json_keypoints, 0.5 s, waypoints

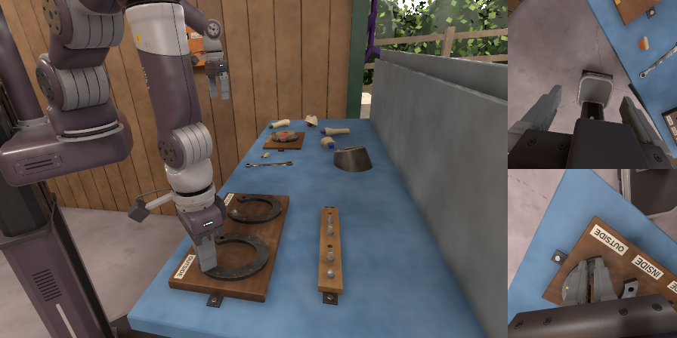R 177 -482 44, -1 1 -100, 1 100 1, 12. L 508 114 238, 0 0 -100, 0 -100 0, 94. Base. Camera 72 -873 390, 45 80 -40, 85 -52 -8
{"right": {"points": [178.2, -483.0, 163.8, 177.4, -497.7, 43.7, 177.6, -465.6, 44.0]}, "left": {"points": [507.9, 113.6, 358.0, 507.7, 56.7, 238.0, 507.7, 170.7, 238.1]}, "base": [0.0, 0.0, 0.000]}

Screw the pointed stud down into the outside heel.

{"right": {"points": [177.9, -483.4, 163.6, 168.0, -486.4, 43.6, 186.5, -478.8, 43.6]}, "left": {"points": [507.7, 113.5, 358.1, 507.5, 56.5, 238.1, 507.5, 170.5, 238.1]}, "base": [-0.2, 0.0, 0.000]}
